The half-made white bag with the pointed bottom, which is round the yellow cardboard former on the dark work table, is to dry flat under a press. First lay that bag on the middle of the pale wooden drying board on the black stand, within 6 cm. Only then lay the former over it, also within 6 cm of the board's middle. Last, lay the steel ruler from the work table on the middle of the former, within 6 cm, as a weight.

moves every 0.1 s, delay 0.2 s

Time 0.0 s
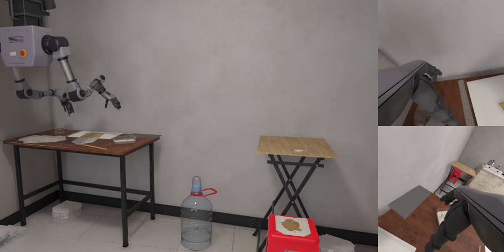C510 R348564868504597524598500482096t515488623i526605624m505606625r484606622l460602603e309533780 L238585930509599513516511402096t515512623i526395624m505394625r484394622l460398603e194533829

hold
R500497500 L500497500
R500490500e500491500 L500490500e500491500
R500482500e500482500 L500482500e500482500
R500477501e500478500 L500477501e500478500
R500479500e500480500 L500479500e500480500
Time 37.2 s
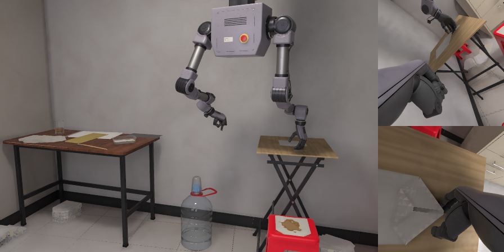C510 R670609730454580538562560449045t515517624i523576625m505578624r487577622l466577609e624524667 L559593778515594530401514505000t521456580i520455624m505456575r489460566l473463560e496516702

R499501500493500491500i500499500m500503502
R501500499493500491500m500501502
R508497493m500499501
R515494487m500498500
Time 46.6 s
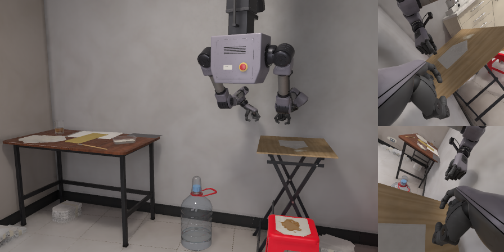C510 R667588788493600505423491564020t515522608i523570610m505544574r489540566l473537560e645549709 L621588816508600495409509540019t515477608i523430610m505456574r489460566l473463559e563547759

R500520500e500520500 L500520500e500521500
R500520500e500520500 L500519500e500521500
R500519500e500521500 L500518500e500521500
R500514500e500520500 L500514500e500520500
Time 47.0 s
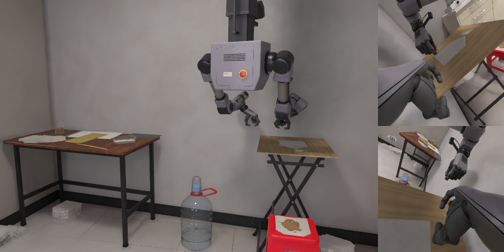C510 R667597788493600505423491564020t515522608i523570610m505544574r489540566l473537560e645558709 L621597816508600496409509540019t515477608i523430610m505456574r489460566l473463559e563556759

R500508500e500513500 L500509500e500513500
hold
hold
hold
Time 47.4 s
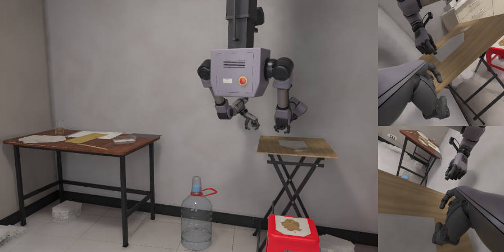C510 R667602788493600505423491564020t515522608i523570610m505544574r489540566l473537560e645563709 L621602816508600496409509540019t515477608i523430610m505456574r489460566l473463559e563562759

hold
R500501500 L500501500
B500501500
B498505500
B496512501
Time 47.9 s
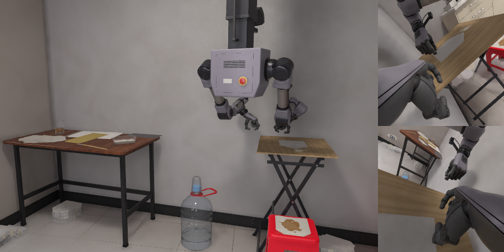C510 R667603788493600505423491564020t515522608i523570610m505544574r489540566l473537560e644563709 L621603816508600495409509540019t515477608i523430610m505456574r489460566l473463559e563562759

B493520501
B489528502
B486535502
B484543503
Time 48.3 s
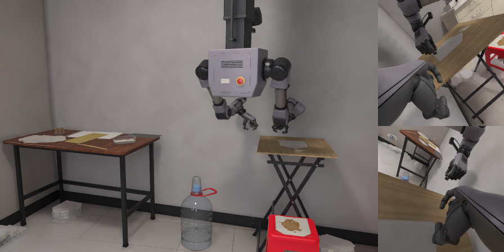C510 R661603790493600505423491564020t515522608i523570610m505544574r489540566l473537560e636563711 L615603818508600496409509540019t515477608i523430610m505456574r489460566l473463559e554562761

B482549503
B480553503
B478558503
B477562504
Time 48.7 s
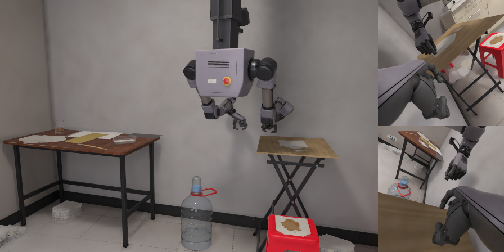C510 R639603794493600505423491563020t515522608i523570610m505544574r489540566l473537560e614563715 L593603822508600496408509539019t515477608i523430610m505456574r489460566l473463559e532562765

B476564504
B476563504
B476565504
B477563503
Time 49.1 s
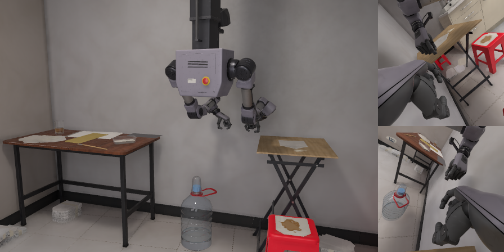C510 R609603800493600505422491562020t515522608i523570610m505544574r489540566l473537560e584563721 L562603827508600496408509538019t515477608i523430610m505456574r489460566l473463559e501562769

B477561503
B478558504
B479553504
B481549503
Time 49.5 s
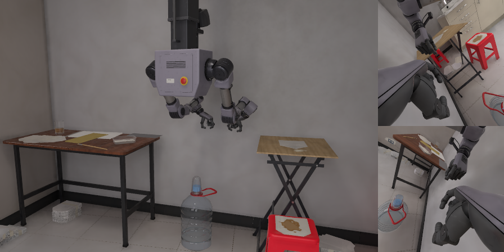C510 R578603805493600505421491561020t515522608i523570610m505544574r489540566l473537560e555563726 L531603832508600496407509537019t515477608i523430610m505456574r489460566l473463559e471562773

B484544502
B487537502
B489529502
B491522501
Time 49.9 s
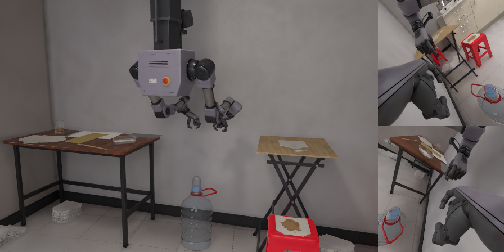C510 R555603809493600504421491560020t515522608i523570610m505544574r489540566l473537560e534563729 L507603835508600496407509536019t515477608i523430610m505456574r489460566l473463559e450562776

B494514501
B498507501
B499505500
B497510500
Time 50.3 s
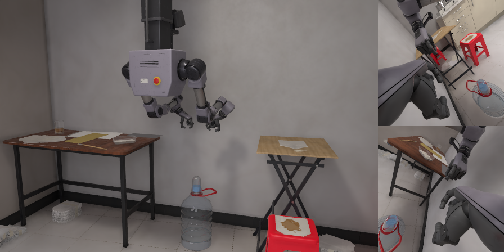C510 R545603810493600504420491560020t515522608i523570610m505544574r489540566l473537560e527563730 L498603836508600496407509536019t515477608i523430610m505456574r489460566l473463559e442562777

B494520501
B491529502
B488538503
B486544503
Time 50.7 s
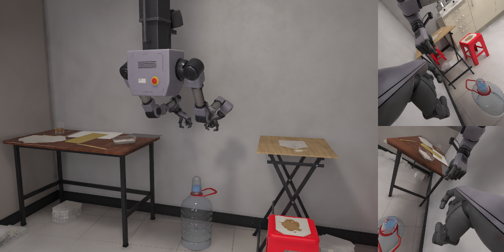C510 R540603812493600504420492560020t515522608i523570610m505544574r489540566l473537560e519563732 L493603838508600496407509536019t515477608i523430610m505456574r489460566l473463559e435562779

B484550503
B482555503
B481560504
B480563504
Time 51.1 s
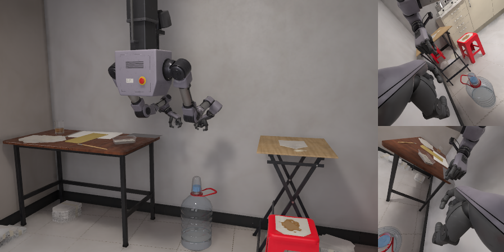C510 R518603816493600504420492559020t515522608i523570610m505544574r489540566l473537560e496563737 L471603842508600496407509535019t515477608i523430610m505456574r489460566l473463559e412562782

B480564504
B479566504
B480564504
B480564504
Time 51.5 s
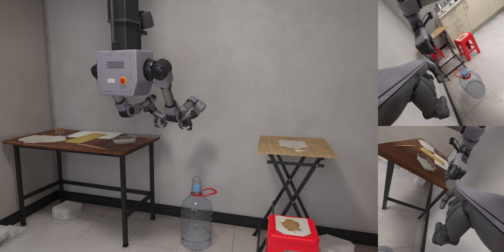C510 R488603822493600504419491558020t515522608i523570610m505544574r489540566l473537560e467563742 L439603847508600496406509534019t515477608i523430610m505456574r489460566l473463559e381562787

B481561504
B482557503
B483552503
B485546503
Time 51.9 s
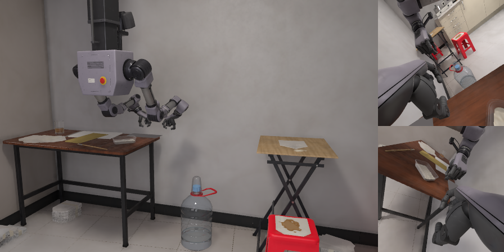C510 R457603828492600504418491557020t515522608i523570610m505544574r489540566l473537560e438563748 L408603853508600496406509532019t515477608i523430610m505456574r489460566l473463559e352562791

B487541503
B489534502
B492526501
B495517501
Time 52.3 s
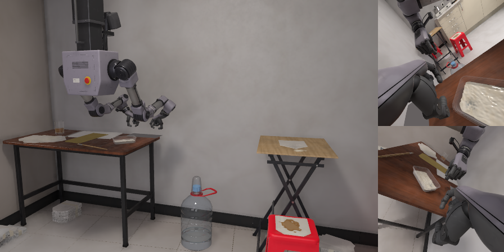C510 R435603832492600504418491556020t515522608i523570610m505544574r489540566l473537560e418563751 L387603856508600496406509532019t515477608i523430610m505456574r489460566l473463559e332562794

B497508501
B498504500
B498508500
B496517501
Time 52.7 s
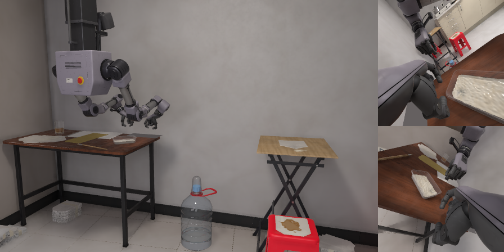C510 R428603833493600504418491556020t515522608i523570610m505544574r489540566l473537560e413563752 L380603857508600496405509531019t515477608i523430610m505456574r489460566l473463559e327562794

B493526502
B491535502
B489542502
B488549503
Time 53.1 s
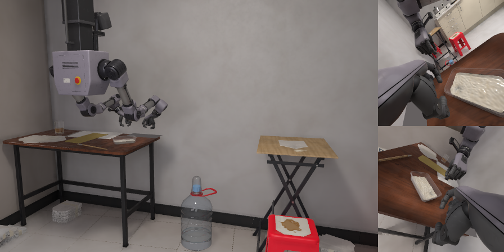C510 R420603835492600504418491556020t515522608i523570610m505544574r489540566l473537560e403563754 L371603858508600496405509531019t515477608i523430610m505456574r489460566l473463559e316562796

B486554504
B485558503
B484562503
B483564504
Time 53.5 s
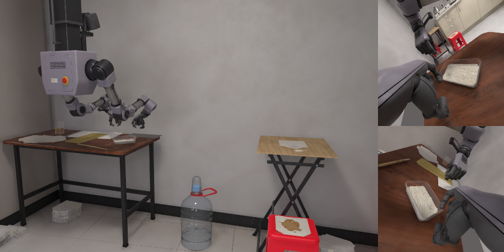C510 R397603840492600504417491555020t515522608i523570610m505544574r489540566l473537560e379563759 L348603863508600496405509530019t515477608i523430610m505456574r489460566l473463559e292562801

B482567504
B482567504
B483565504
B484563504
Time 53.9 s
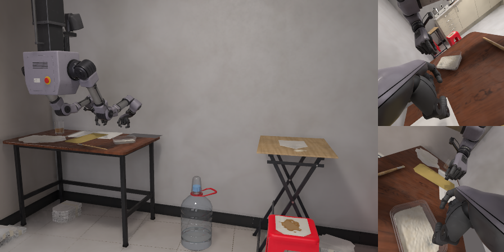C510 R366603846492600504416491554020t515522608i523570610m505544574r489540566l473537560e348563765 L316603868508600496405509529019t515477608i523430610m505456574r489460566l473463559e261562805

B484562503
B485558503
B486552503
B488546503
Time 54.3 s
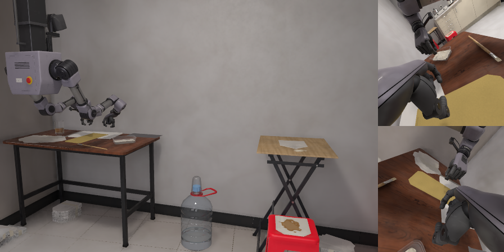C510 R336603851492600504416491553020t515522608i523570610m505544574r489540566l473537560e320563770 L286603873508600497404509528019t515477608i523430610m505456574r489460566l473463559e233562810

B490541502
B491533502
B493526502
B496517501
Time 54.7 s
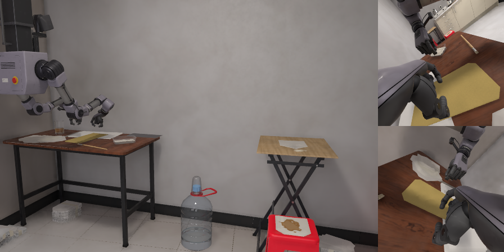C510 R315603855492600504415491553020t515522608i523570610m505544574r489540566l473537560e302563773 L265603877508600497404509527019t515477608i523430610m505456574r489460566l473463559e213562812

B498508500
hold
hold
hold
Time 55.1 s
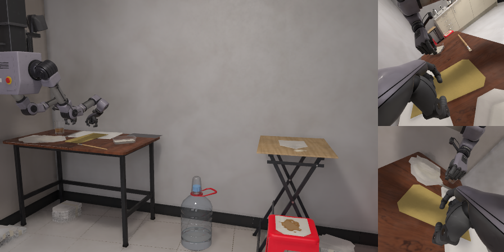C510 R308603856492600504415491552020t515522608i523570610m505544574r489540566l473537560e297563774 L258603878508600497404509527019t515477608i523430610m505456574r489460566l473463559e208562813

hold
hold
hold
R499504500 L501504499
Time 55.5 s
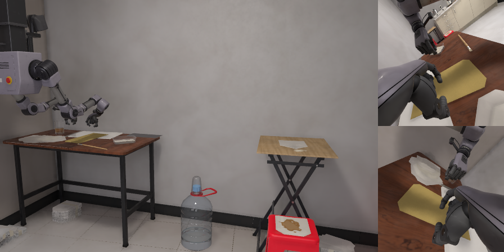C510 R308603856492600504415491553020t515522608i523570610m505544574r489540566l473537560e297563774 L259603877508600497404509527019t515477608i523430610m505456574r489460566l473463559e209562813

R493522503 L507522497
R487541505 L513541493
R484549505500499500500 L515549491500499500500
R484548506 L515548492
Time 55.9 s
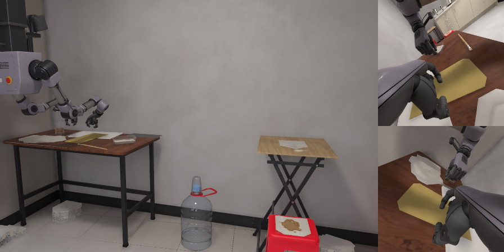C510 R306609857492600503415491552020t515522608i523570610m505544574r489540566l473537560e295563775 L261609877508600496404509527019t515477608i523430610m505456574r489460566l473463559e210562812

R489535505 L511536494
R493522503 L507522497
R496511501 L503511498
hold
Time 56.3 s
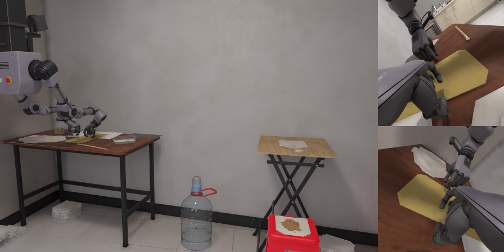C510 R301627859492600503415491552020t515522608i523570610m505544574r489540566l473537560e294561778 L266627873508600496404509526019t515477608i523430610m505456574r489460566l473463559e213560813

L500500500
hold
hold
hold
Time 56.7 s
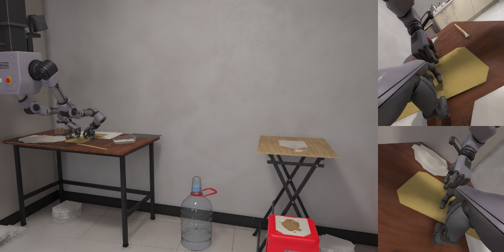C510 R300629859492600504415491552020t515522608i523570610m505544574r489540566l473537560e294561778 L267629873508600496404509526019t515477608i523430610m505456574r489460566l473463559e213560813

R501502500 L500502500
R501504501 L501504500
R501504501 L502504500501499500500
R501503500 L501504500
R501504499 L501505499
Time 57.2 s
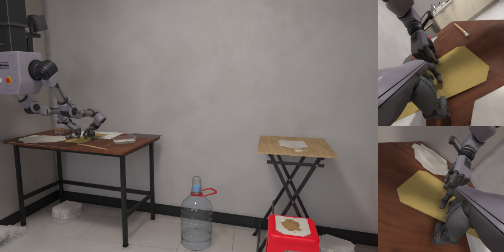C510 R300630859492600504415491552020t515522608i523570610m505544574r489540566l473537560e294560779 L267630873508600497404509526019t515477608i523430610m505456574r489460566l473463559e214560813

R500504500 L501504500
R500503500501500500500 Lt500501501
hold
Lt499502502
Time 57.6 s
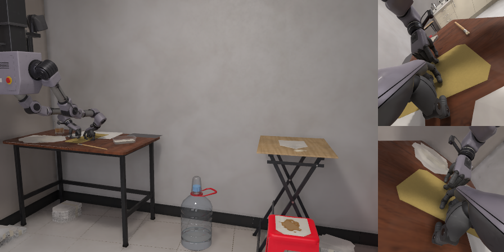C510 R301631859492600504415491552019t516523608i523570610m505544574r489540566l473537560e295560779 L268631873508600497404508525019t516476607i523430610m505456574r489460566l473463559e214559813

hold
Rt499499501
Ri500501500 Lt499503502
hold
Lt498503503
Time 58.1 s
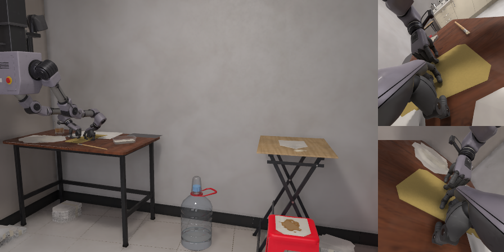C510 R301631859492600504415491552019t516523608i523570609m505544574r489540566l473537560e295560779 L268631873508600498404508525019t516477607i523430610m505456574r489460566l473463559e214559813

hold
Rt498499502
hold
Rt498498502 Lt498504502
hold
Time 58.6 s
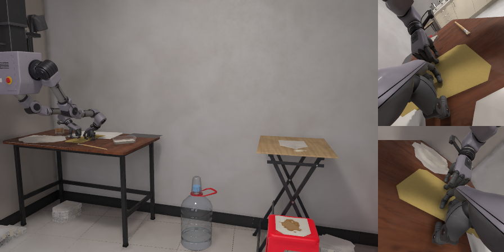C510 R301631859493600504415491552019t516523608i523571609m505544574r489540566l473537560e295560779 L268631873508600498404508525019t516477608i523430610m505456574r489460566l473463559e214559813

hold
Lt498504503
hold
hold
Rt498497502i500500501 L499504499
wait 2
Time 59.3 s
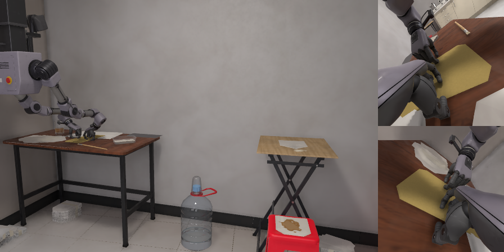C510 R301631859493600504415491552019t516523608i523571610m505544574r489540566l473537560e295560779 L268631873508600498404508525020t516477608i523430610m505456574r489460566l473463559e214559813

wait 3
Rt498497501
Lt497504503
hold
hold
Lt497505502
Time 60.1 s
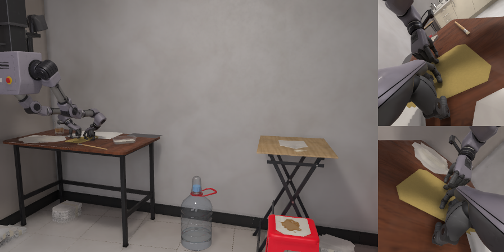C510 R300631859492600504415491552020t516522608i523570610m505544574r489540566l473537560e295560779 L268631873508600498404508525019t516477608i523430610m505456574r489460566l473463559e214559813

Ri500501500
Rt498498501
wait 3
Lt498504503
hold
hold
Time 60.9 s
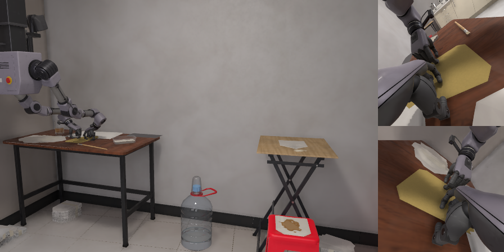C510 R300631859492600504415491552020t515522608i523571610m505544574r489540566l473537560e295560779 L268631873508600498404508525020t515478608i523430610m505456574r489460566l473463559e214559813

hold
hold
Ri500499500 Lt498504502
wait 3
Rt498498502
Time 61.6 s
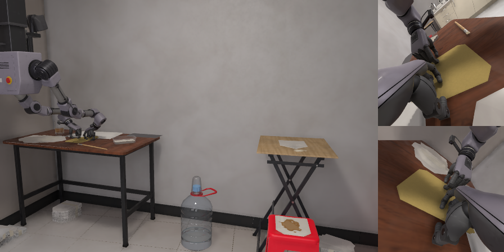C510 R300631859493600504415491552020t515522609i523570609m505544574r489540566l473537560e295560779 L268631873508600498404508525020t515478608i523430610m505456574r489460566l473463559e214559813

hold
Lt499503502
Ri500501500 Lt499503501
hold
Rt498498501
Lt500503502
Lt500502501
hold
Lt500502501
hold
hold
Rt499498501 Lt500501501
hold
Lt501502501
Ri500500501
hold
Rt499499501
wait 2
R499502499 L500501498
R499501499 L500500498t500502501
R498500499t499499500 L501499498
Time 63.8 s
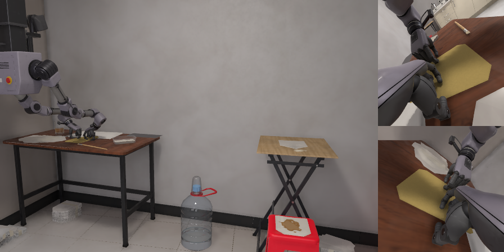C510 R301631859492600504415491552020t515522608i523571610m505544574r489540566l473537560e295560779 L268631874508600498404508525021t516478607i523430610m505456574r489460566l473463559e214559813

R497499500 L502499498
R497500501 L502499498
R498500501t501501500i500500499 L503500499t499500500
R499500501 Lt499499501
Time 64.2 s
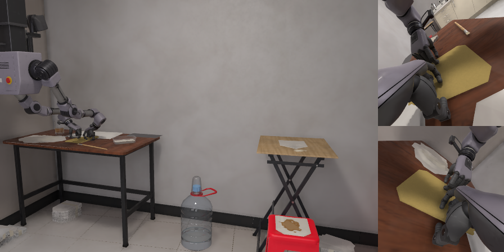C510 R300631859492600504415491552021t515521609i523571610m505544574r489540566l473537560e294560779 L268631873508600497404508526022t516480608i523430610m505456574r489460566l473463559e214560813

Lt500498501
Lt500497501
hold
hold
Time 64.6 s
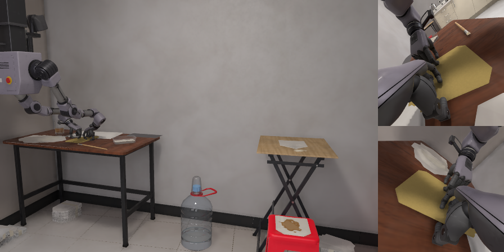C510 R299631860492600504415491552020t515522609i523571609m505544574r489540566l473537560e294560779 L269631873508600497404508525020t515478608i523430610m505456574r489460566l473463559e215559813

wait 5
R499500500 L501500499
R498500500
L501500499
Lt501500500
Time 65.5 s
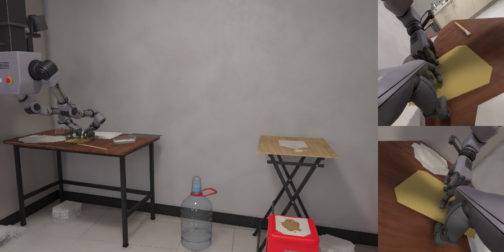C510 R299631860492600504415491552020t515522609i523571609m505544574r489540566l473537560e294560779 L269630872508600497404509526019t515477609i523430610m505456574r489460566l473463559e215559813

hold
hold
R500500501
R498500501 L502500499
R496500502 L504500498t499501500
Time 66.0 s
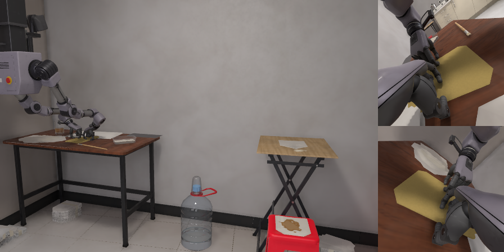C510 R299631860492600504415491552020t515522609i523571609m505544574r489540566l473537560e294560779 L269630872508600497404509526019t516477609i523430610m505456574r489460566l473463559e215559813

R495500502 L505500498
R495500502 L505500498
R494500502 L505500498
R493500502 L505500498
